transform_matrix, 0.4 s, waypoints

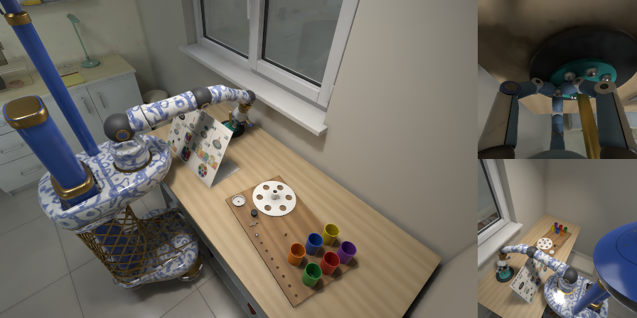R 692 94 768, -1 41 -91, -85 47 22, 11, tips 0 -12 132, 12 7 132, -12 7 132. Base. Camera -61 -869 1675, 45 55 -70, 78 -63 0
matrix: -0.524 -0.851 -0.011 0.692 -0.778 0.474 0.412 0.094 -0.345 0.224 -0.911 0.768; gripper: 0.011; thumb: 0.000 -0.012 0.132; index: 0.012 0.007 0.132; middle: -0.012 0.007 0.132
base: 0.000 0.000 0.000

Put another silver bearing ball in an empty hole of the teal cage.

matrix: -0.524 -0.852 -0.009 0.693 -0.778 0.475 0.411 0.094 -0.346 0.222 -0.912 0.767; gripper: 0.016; thumb: 0.000 -0.015 0.132; index: 0.015 0.008 0.132; middle: -0.014 0.009 0.132
